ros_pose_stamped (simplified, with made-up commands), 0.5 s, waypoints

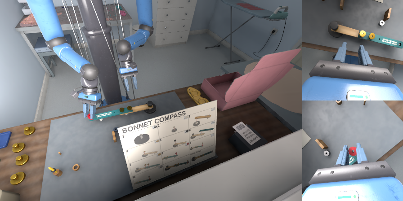R 359 -240 103, 36 -36 -86, -71 -71 0, 26. L 321 23 143, 49 -9 -87, -17 -98 0, 38. Base. Camera 855 -206 689, -54 38 -75, 53 85 4
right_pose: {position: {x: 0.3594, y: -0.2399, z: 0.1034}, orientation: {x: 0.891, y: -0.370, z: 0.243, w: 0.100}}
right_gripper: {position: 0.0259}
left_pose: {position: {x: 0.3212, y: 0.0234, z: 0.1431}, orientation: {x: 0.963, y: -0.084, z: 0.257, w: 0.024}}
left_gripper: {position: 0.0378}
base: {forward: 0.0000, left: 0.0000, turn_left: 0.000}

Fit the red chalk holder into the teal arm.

right_pose: {position: {x: 0.3204, y: -0.2113, z: 0.0951}, orientation: {x: 0.901, y: -0.347, z: 0.242, w: 0.094}}
right_gripper: {position: 0.0161}
left_pose: {position: {x: 0.3209, y: 0.0234, z: 0.1430}, orientation: {x: 0.963, y: -0.084, z: 0.257, w: 0.024}}
base: {forward: 0.0000, left: -0.0001, turn_left: 0.000}
